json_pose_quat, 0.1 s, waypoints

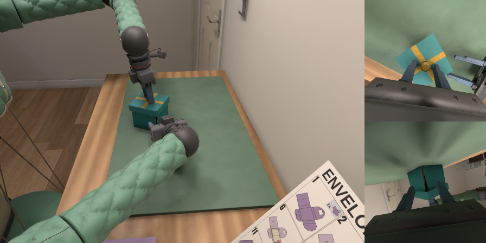R 710 -179 74, -19 92 -34, -98 -20 0, 55. L 688 -81 125, 13 4 -99, 21 -98 -1, 42. Base. Camera 641 -875 586, 17 79 -59, 98 -21 0
{"right": {"position": [0.710, -0.179, 0.074], "rotation": [0.361, -0.635, 0.517, 0.446], "gripper": 0.055}, "left": {"position": [0.688, -0.081, 0.125], "rotation": [0.011, -0.992, -0.107, -0.066], "gripper": 0.042}, "base": [0.000, 0.000, 0.000]}

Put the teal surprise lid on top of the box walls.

{"right": {"position": [0.712, -0.183, 0.080], "rotation": [0.363, -0.636, 0.516, 0.444]}, "left": {"position": [0.688, -0.082, 0.135], "rotation": [0.012, -0.992, -0.107, -0.067]}}
